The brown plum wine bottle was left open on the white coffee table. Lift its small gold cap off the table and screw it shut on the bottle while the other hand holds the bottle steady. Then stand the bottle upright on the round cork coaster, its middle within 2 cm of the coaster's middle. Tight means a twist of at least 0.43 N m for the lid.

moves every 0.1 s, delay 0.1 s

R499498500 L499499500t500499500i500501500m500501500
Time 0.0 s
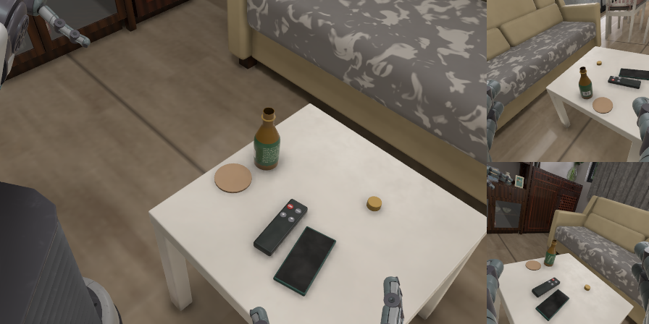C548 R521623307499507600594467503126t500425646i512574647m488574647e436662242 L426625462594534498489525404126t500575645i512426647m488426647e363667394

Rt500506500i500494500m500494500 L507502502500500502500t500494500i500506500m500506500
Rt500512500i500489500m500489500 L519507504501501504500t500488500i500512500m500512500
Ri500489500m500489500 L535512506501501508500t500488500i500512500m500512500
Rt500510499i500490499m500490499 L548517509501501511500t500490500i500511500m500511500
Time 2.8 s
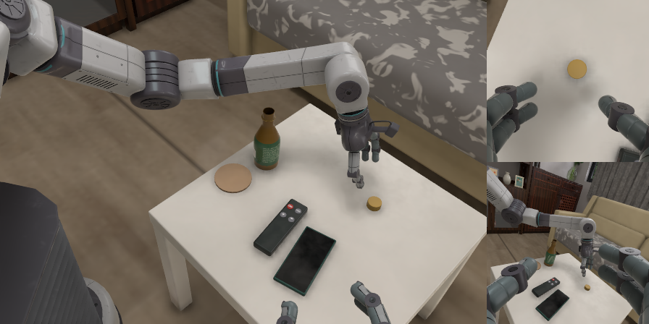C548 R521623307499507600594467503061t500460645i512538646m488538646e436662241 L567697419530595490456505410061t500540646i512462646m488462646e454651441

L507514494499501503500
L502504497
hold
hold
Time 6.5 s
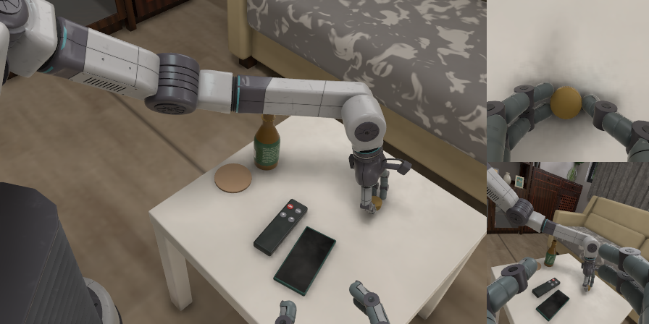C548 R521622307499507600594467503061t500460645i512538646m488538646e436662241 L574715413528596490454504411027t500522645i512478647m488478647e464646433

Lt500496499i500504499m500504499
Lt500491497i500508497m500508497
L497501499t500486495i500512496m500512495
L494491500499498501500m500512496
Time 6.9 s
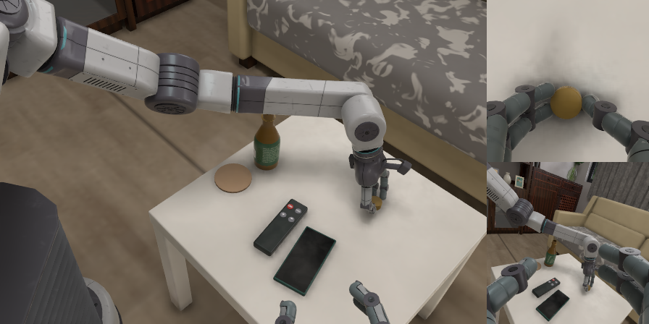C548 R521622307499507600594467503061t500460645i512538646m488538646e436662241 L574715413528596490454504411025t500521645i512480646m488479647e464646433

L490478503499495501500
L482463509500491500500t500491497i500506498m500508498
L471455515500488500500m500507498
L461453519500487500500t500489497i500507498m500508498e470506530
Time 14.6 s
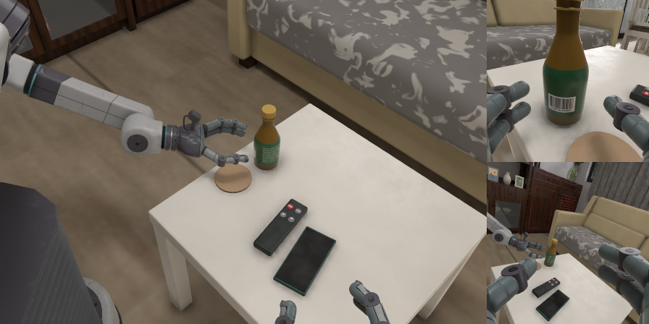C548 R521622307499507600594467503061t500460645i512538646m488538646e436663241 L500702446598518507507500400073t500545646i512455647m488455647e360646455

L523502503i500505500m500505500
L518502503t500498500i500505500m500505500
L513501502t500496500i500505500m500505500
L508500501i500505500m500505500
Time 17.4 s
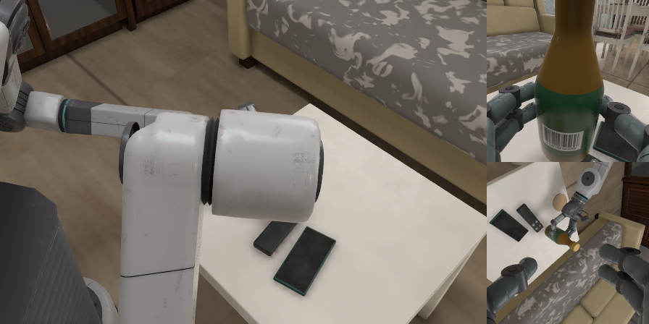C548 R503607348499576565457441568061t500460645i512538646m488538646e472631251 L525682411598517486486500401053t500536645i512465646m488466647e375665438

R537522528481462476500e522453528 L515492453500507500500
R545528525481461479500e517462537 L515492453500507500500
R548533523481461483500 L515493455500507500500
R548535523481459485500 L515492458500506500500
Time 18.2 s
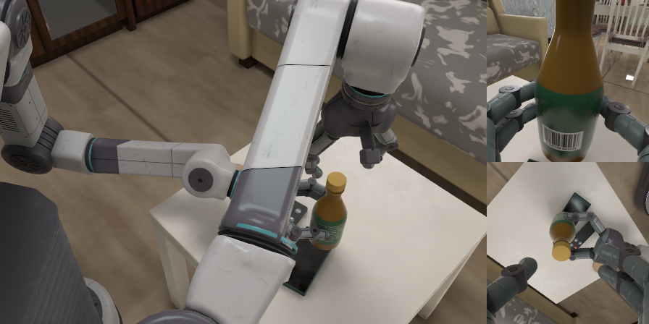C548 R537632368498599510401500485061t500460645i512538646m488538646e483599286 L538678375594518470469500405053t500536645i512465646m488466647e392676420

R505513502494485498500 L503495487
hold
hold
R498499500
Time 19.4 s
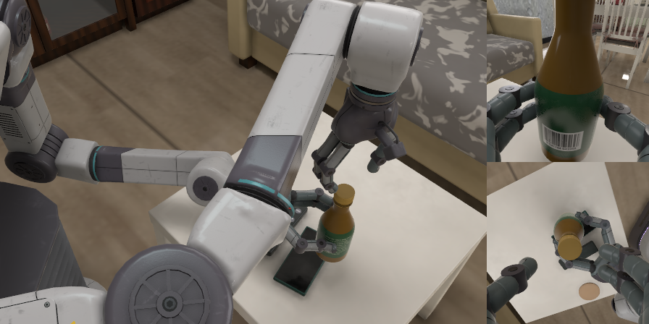C548 R541639369500600500408500462061t500460645i512538646m488538646e482598294 L539678370593518468468500405053t500536645i512465646m488466647e395677417

Rt500502500i500498500m500498500
R498505499t500505500i500495500m500495500
R498511499
R498515499t500505500i500495500m500495500
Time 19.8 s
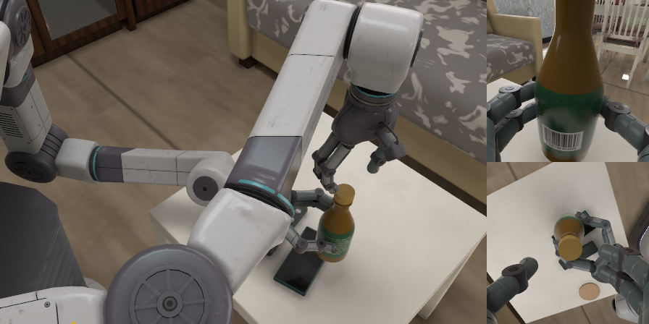C548 R541639369500600500408500462058t500462645i512537646m488537646e482598294 L539678370593518468468500405053t500536645i512465646m488466647e395677417

R498515499t500505500i500495500m500495500
R498514499t500505500i500495500m500495500
R498512499t500505500i500495500m500495500
R499508499t500505500i500495500m500495500
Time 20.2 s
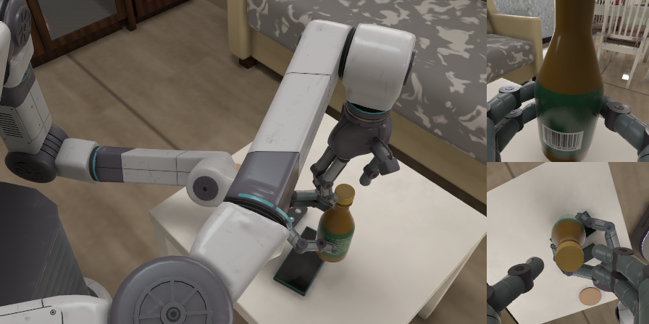C548 R541647369500600500408499462046t500468645i512531646m488531646e482602294 L539678370593518468468500405053t500536645i512465646m488466647e395677417

R499505498t500505500i500495500m500495500
R499502498t500505500i500495500m500495500
R498500499t500505500i500495500m500495500
Rt500505500i500495500m500495500
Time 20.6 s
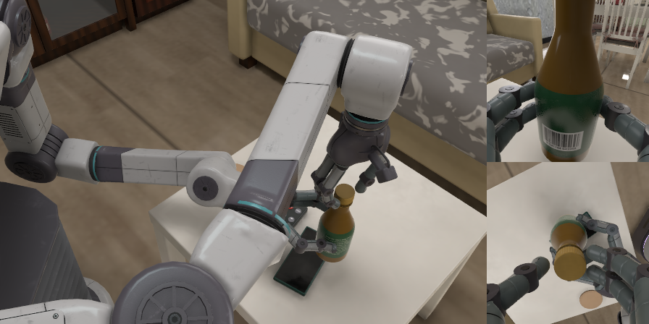C548 R541650369500600500408500462035t500474645i512526646m488526646e482604293 L539678370593518468468500405053t500536645i512465646m488466647e395677417

Rt500505500i500496500m500496500
Rt500505500i500496500m500496500
Rt500501500i500495500m500495500
Rt500504498i500497499m500497499
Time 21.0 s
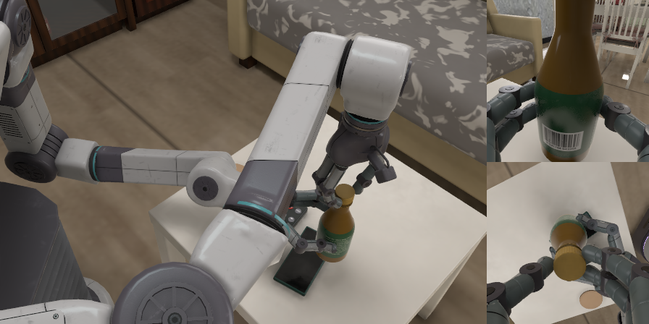C548 R541650369500600500408500462026t500479646i512522647m488521647e482604294 L539678370593518468468500405053t500536645i512465646m488466647e395677417

Rt500516494i500489496m500489496
Rt500527488i500482493m500482493
Rt500529485i500479491m500479491
Rt500528486i500478491m500478491
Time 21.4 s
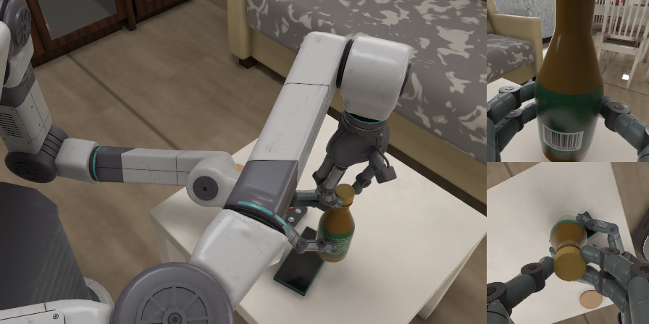C548 R541650369500600500408500462022t500481645i512520646m488520646e482604294 L539678370593518468468500405053t500536645i512465646m488466647e395677417

Ri500477491
R499497499
R499496498
hold
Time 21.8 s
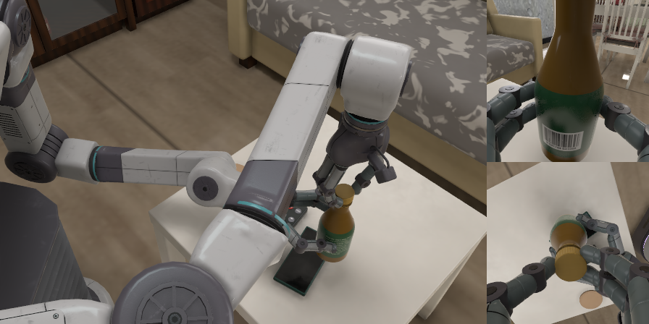C548 R541650369500600500408499462021t500481645i512520646m488520646e482604294 L539678370593518468468500405053t500536645i512465646m488466647e395677417

hold
hold
R499497499500511499500e500498502
R499498499500524500500
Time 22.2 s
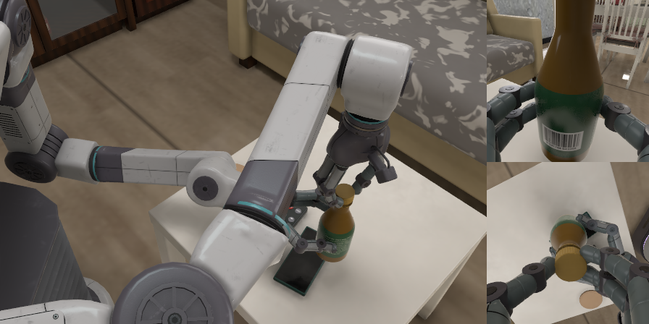C548 R541650369500600500408500462021t500481645i512520646m488520646e482604293 L539678370593518468468500405053t500536645i512465646m488466647e395677417

R498499498500539500500
R498499498500550500500
R498499498500556500500
R498499499500556500500e498505504
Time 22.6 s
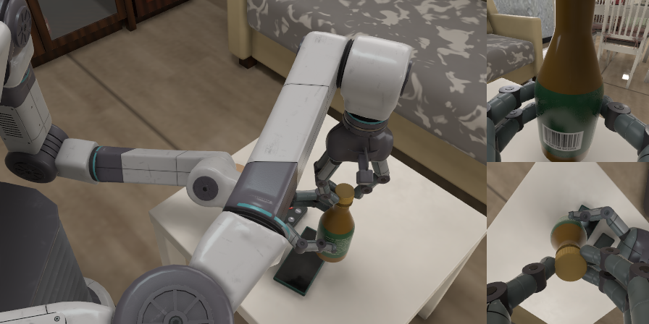C548 R541650369500600500401500513021t500481645i512520646m488520646e481605294 L539678370593518468468500405053t500536645i512465646m488466647e395677417

R497499499500555500500
R498498499500555499500
R498498499500556499500e499498502
R498498500500557500500
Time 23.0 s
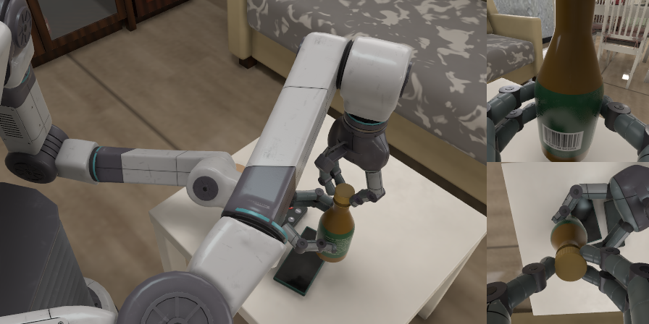C548 R541650369500600500441500581021t500481645i512520646m488520646e481608294 L539678370593518468468500405053t500536645i512465646m488466647e395677417

R498497499500556500500e499500503
R497499500500556500500e499502503
R499498499500556500500e500497501
R498497500500556500500
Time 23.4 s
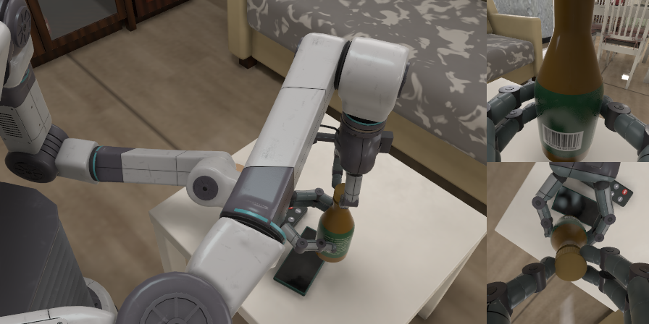C548 R540650369500600500520500598021t500481645i512520646m488520646e481608294 L539678370593518468467499405053t500536645i512465646m488466647e395677417

R498498500500556500500e498502505
R498498500500557500500e499499504
R499498500500556500500e500495503
R499497500500557500500
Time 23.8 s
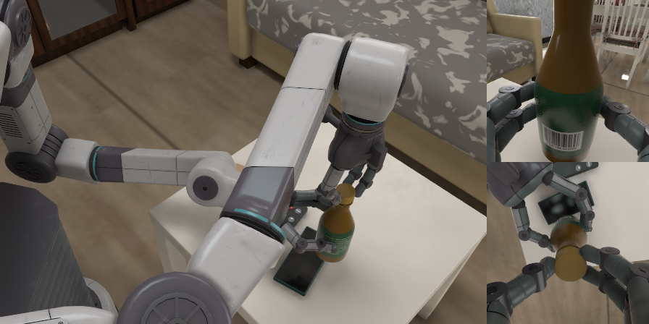C548 R540650369500600500585500553021t500481645i512520646m488520646e481608294 L539678370593518468467499405053t500536645i512465646m488466647e395677417

R499498499500556500500e498501505
R499498500500555500500e499496503
R499498500500549500500
R499498499500541500500
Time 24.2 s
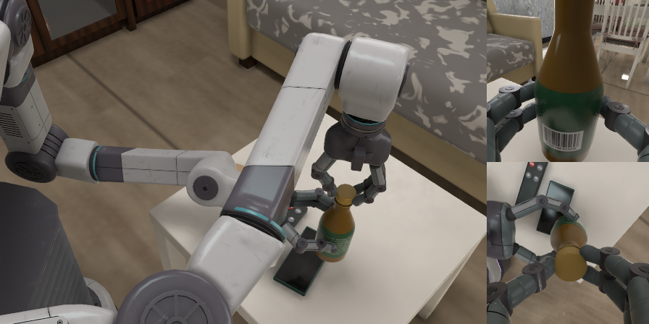C548 R540650369500600500596500474021t500481645i512520646m488520646e481607294 L539678370593518468467499405053t500536645i512465646m488466647e395677417

R499498499500534500500
R498497499500527500500e499500504
R498497499500521500500
R499497499500518500500
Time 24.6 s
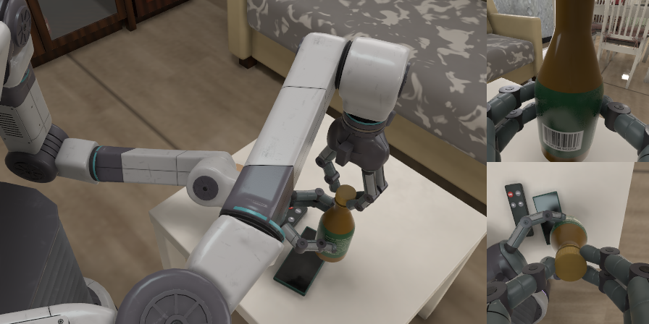C548 R540651370500600500571500430021t500481645i512520646m488520646e481608295 L539678370593518468467500405053t500536645i512465646m488466647e395677417

R499498499500516500500
R499498499501514500500e500496501
R499497499501513499500e502492498
R499497499500512499500
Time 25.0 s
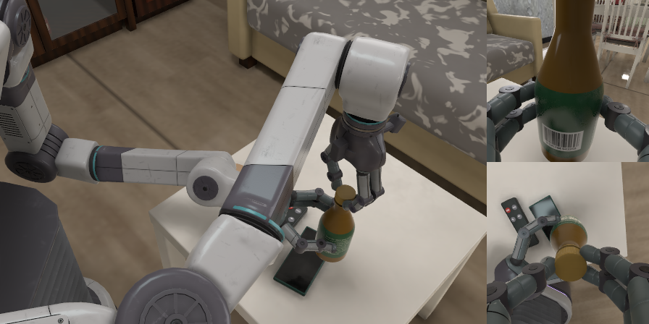C548 R540651370500600500552500415021t500481645i512520646m488520646e480608295 L539678370593518468467500405053t500536645i512465646m488466647e395677417

R498498499500512500500
R499498499500512500500
R499497499501512500500
R498497499501511500500
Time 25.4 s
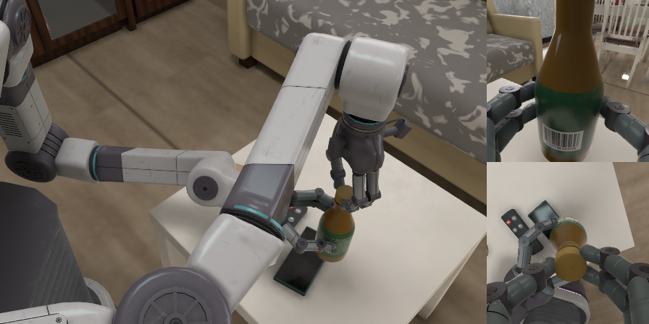C548 R541651369500600500536499407021t500481645i512520646m488520646e481607295 L539678370593518468467500405053t500536645i512465646m488466647e395677417

R498497499500511500500
R499498499500512500500
R499498499500512500500e500498503
R499498499500512500500
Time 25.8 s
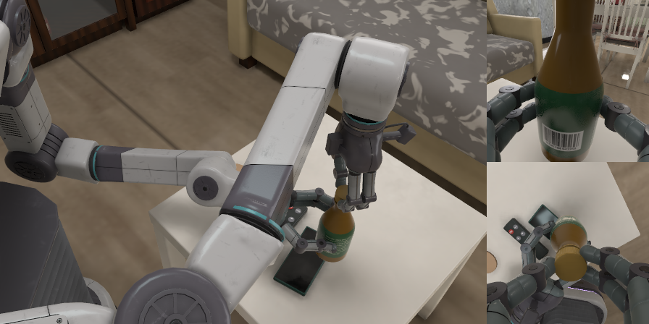C548 R541651370500600500520500402021t500481645i512520646m488520646e480608295 L539678370593518468467500405053t500536645i512465646m488466647e395677417

R499497499500512500500
R498497499501512500500
R498497499501512500500
R499498499500511500500
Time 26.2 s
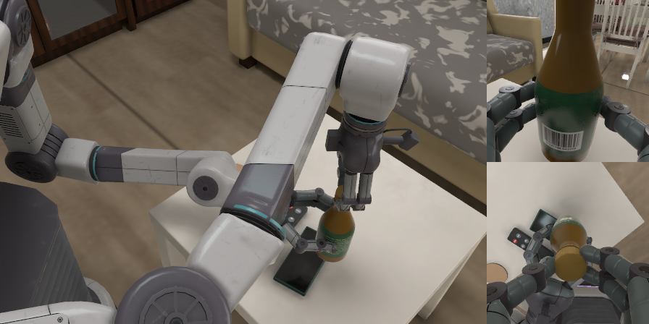C548 R541651370500600500502500400021t500481645i512520646m488520646e481608295 L539678370593518468467500405053t500536645i512465646m488466647e395677417

R499498499500507500500
Rt500527487m500477490
hold
hold
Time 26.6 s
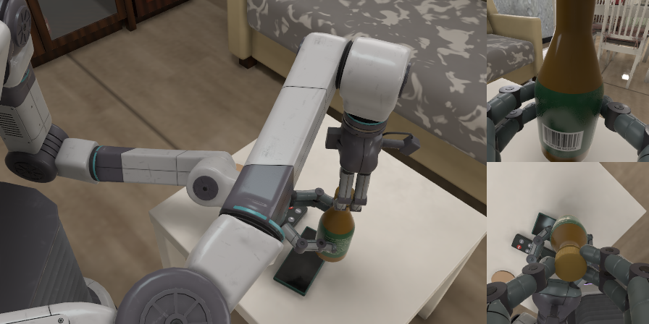C548 R541651370500600500491500400021t500481645i512520646m488520646e480608296 L539678370593518468467500405053t500536645i512465646m488466647e395677417

Rt500514495i500488496m500488496
Rt500501500i500499500m500500501
Rt500499500i500501500m500501500
Rt500499500i500502500m500502500
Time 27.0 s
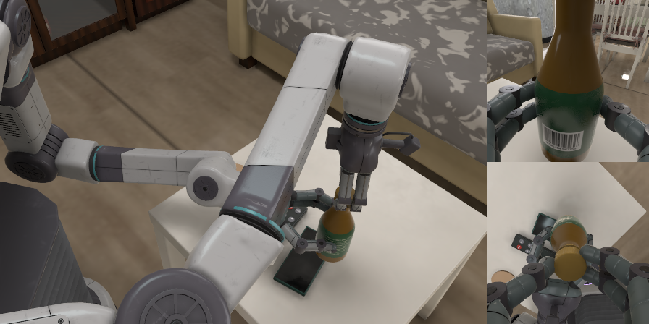C548 R541651370500600500491500400023t500480645i512520646m488520646e480608296 L539678370593518468467500405053t500536645i512465646m488466647e395677417

Rt500499499i500502499m500502499
Rt500498499i500502499m500502499
Rt500491500i500508500m500509500
Rt500491500
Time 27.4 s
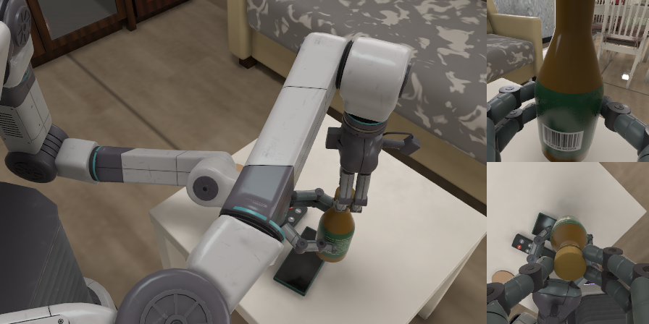C548 R541651370500600500491500400027t500478645i512523646m488522646e480608295 L539678370593518468468500405053t500536645i512465646m488466647e395677417

Rm500506501
Rt500497500
R498498499500488500500
R498498499500466500500
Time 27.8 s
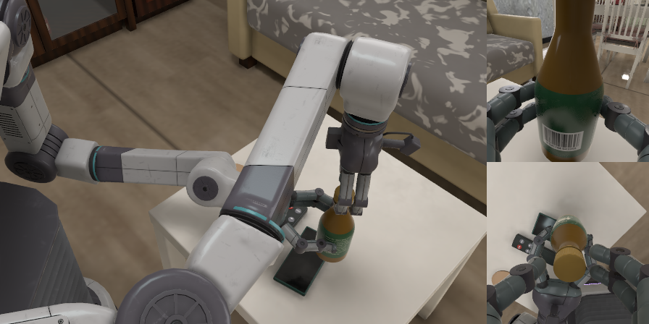C548 R541651369500600500491500400043t500469645i512530646m488530647e480608295 L539678370593518468468500405053t500536645i512465646m488466647e395677417

R498498499500450499500e502492499
R498498499500444500500
R498497499500445500500
R498498499501444500500
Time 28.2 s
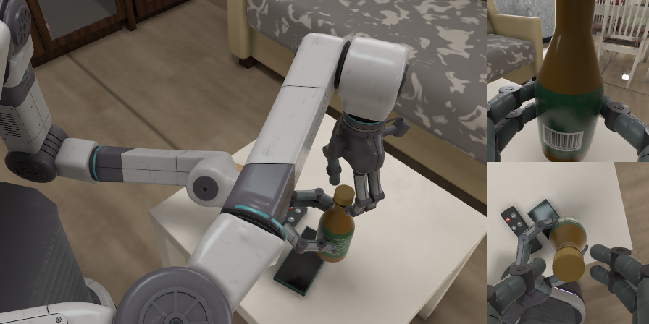C548 R540651369500600499551500414043t500469645i512530646m488530647e481606294 L539678370593518468468500405053t500536645i512465646m488466647e395677417

R498498499501455500500e501494499
R498498499500478500500
hold
R498499499
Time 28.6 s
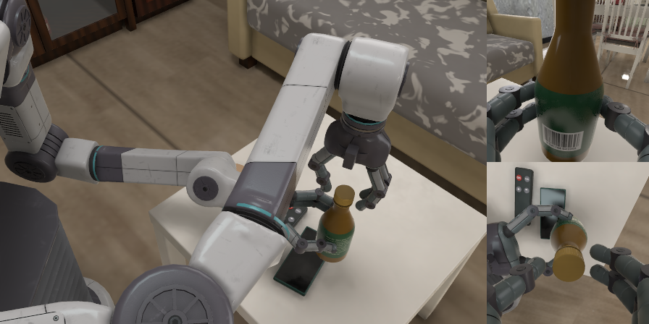C548 R540650370500600500591500458043t500469645i512530646m488530647e481604293 L539678370593518468468500405053t500536645i512465646m488466647e395677417

hold
Rt500504500i500495500m500494499
hold
R498497498t500504500m500495500
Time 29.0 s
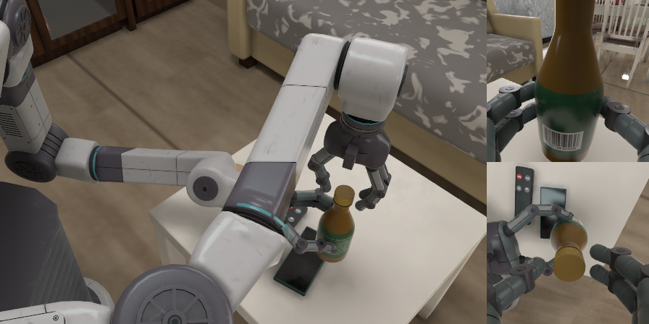C548 R540651370500600500591500458042t500470645i512529646m488529647e481604293 L539678370593518468468500405053t500536645i512465646m488466647e395677417

R497498498t500504500i500496500m500496500
Rt500504500i500496500m500496500
R498498499t500504500i500496500m500495500
Rt500504500i500496500m500496500
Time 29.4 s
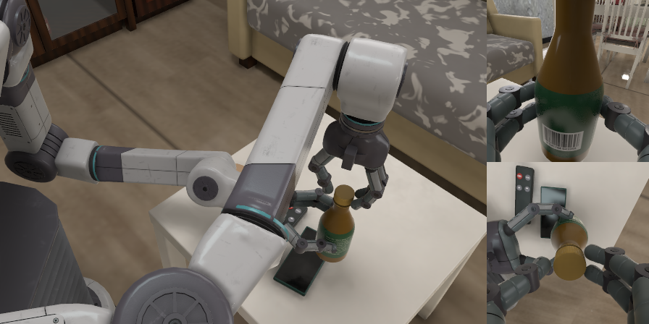C548 R540651369500600500591500458031t500475645i512524646m488523646e482604293 L539678370593518468468500405053t500536645i512465646m488466647e395677417

Rt500504500i500496500m500496500
Rt500501500i500496500m500499500
Rt500504499i500497499m500497499
Rt500515494i500489496m500488496 Lt500470491m500527492
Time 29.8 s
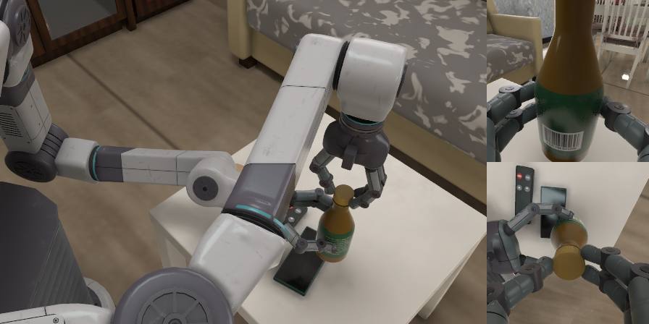C548 R540650369500600500591500458025t500478645i512520647m488520647e482604293 L539678370593518468468500405053t500536645i512465646m488466647e395677417

Rt500526488i500482492m500480492
Rt500528486i500479491m500478491
R498498499500505500500i500479492m500478491
R498498499500513500500
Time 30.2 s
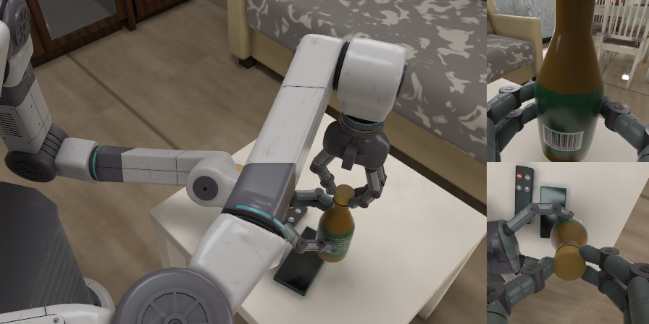C548 R540651369500600500591500458021t500480644i512519646m488519646e482604293 L539678370593518468468500405053t500536645i512465646m488466647e395677417

R498498499500518500500
R498498499500518500500
R499497499501516500500
R499497499501515500500
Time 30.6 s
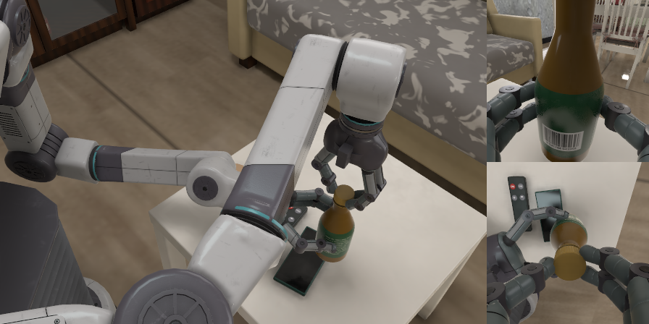C548 R540651369500600499579499439021t500481644i512519646m488519646e481605293 L539678370593518468467500405053t500536645i512465646m488466647e395677417

R499498499500514500500
R498498500500513500500
R498497499500512500500
R498497499500512500500
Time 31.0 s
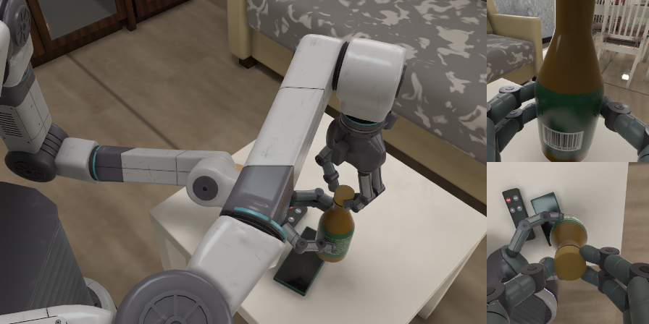C548 R540651369500600500565500424021t500481644i512519646m488519646e481606293 L539678370593518468467500405053t500536645i512465646m488466647e395677417

R499497499501512500500e500498502
R499498499501512500500
R499498499500512500500
R498498499500512500500
